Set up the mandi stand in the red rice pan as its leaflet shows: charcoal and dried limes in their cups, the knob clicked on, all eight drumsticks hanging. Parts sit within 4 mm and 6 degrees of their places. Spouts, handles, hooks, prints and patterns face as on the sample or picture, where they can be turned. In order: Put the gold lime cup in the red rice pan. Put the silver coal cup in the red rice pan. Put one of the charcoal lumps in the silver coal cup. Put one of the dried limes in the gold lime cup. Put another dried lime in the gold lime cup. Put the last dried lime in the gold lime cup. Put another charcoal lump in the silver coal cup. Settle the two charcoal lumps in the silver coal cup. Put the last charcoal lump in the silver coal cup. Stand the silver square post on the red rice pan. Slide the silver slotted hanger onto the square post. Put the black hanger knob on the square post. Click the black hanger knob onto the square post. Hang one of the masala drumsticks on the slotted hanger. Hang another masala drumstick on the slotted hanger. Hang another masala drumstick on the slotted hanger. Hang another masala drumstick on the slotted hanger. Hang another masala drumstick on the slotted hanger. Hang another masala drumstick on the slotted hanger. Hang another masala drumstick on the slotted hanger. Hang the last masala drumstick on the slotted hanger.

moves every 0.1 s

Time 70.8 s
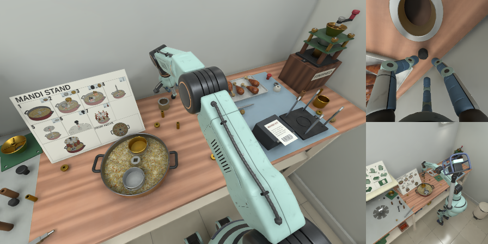C551 R479647430511595530456477587046t500472647i513513655m461523647e508568335 E474551

hold
hold
hold
hold
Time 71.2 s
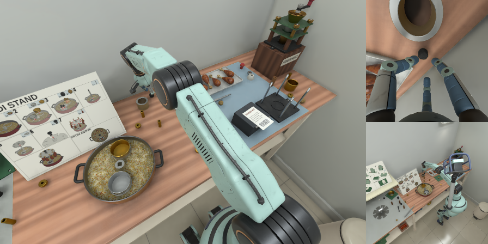C552 R457647427508595531447477582046t500472647i513513655m461523647e497568335 E468552

hold
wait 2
R502507499
R504514499
R504517501
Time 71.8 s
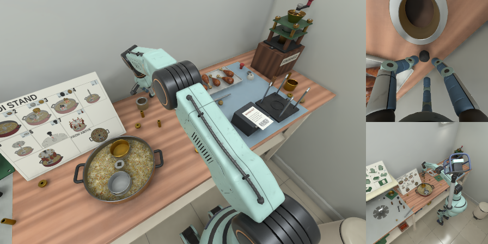C552 R458649426508595531447477582046t500472647i513513655m461523647e497568336 E468552

R502517504
R501515504
R501510503
R502509502500500500500
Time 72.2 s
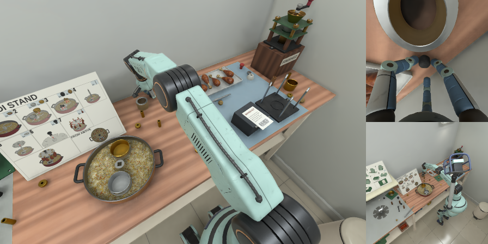C551 R458655428507594532447477582044t500472647i511513654m461523647e497572337 E468552

hold
Rt500499500
Rt500498500
R501507502t500497500
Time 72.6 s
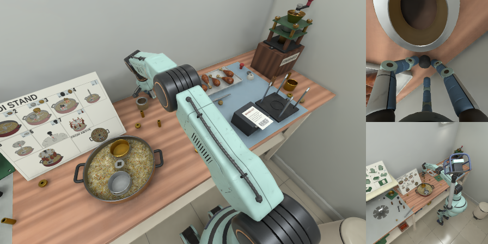C551 R458655428507594532447476582044t500472646i509513654m461523647e497571337 E468552

R500501500t500496501
R500495498
R499494498
Rt500502500
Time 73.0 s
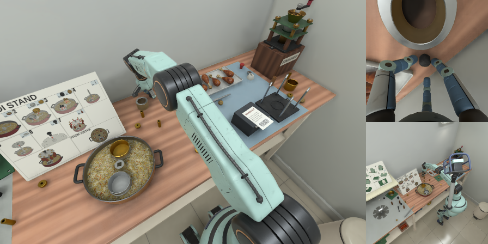C552 R458653427508595532447477582047t500469647i512513655m461523647e497570336 E468552

hold
hold
R501500499
hold
